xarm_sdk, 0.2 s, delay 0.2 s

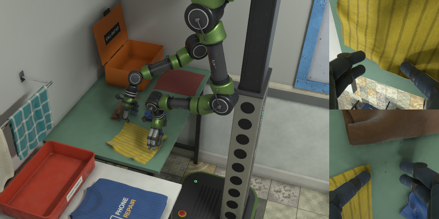R 482 61 22, 5 -17 -98, -11 -98 16, 42, tips 0 -29 145, 12 31 147, -12 30 147. L 277 232 33, -3 44 -90, -10 -89 -44, 51, tips 0 33 145, 12 -35 147, -12 -35 146. Base. Camera -278 1647 1401, 27 -75 -60, -94 -34 1
right.set_servo_cartesian([481.6, 61.2, 21.8, 170.7, -4.0, -5.7])
right.set_gripper_position(284)
right.move_thumb(0.0, -28.7, 145.0)
right.move_index(11.5, 30.6, 146.5)
right.move_middle(-11.5, 30.4, 147.1)
left.set_servo_cartesian([276.6, 232.1, 33.0, -154.1, 4.0, -4.7])
left.set_gripper_position(346)
left.move_thumb(0.0, 33.0, 145.2)
left.move_index(11.5, -35.5, 146.7)
left.move_middle(-11.5, -35.4, 146.4)
base.move(0.0, 0.0, 0.0)

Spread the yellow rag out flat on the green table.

right.set_servo_cartesian([481.2, 59.5, 19.5, 170.3, -4.0, -5.8])
right.set_gripper_position(296)
right.move_thumb(0.0, -30.7, 145.7)
right.move_index(11.5, 30.9, 147.1)
right.move_middle(-11.5, 30.3, 147.1)
left.set_servo_cartesian([277.9, 202.2, 33.0, -154.3, 4.1, -4.8])
left.set_gripper_position(370)
left.move_thumb(0.0, 35.9, 145.2)
left.move_index(11.5, -35.7, 146.8)
left.move_middle(-11.5, -35.4, 146.1)
base.move(0.1, 0.0, 0.0)
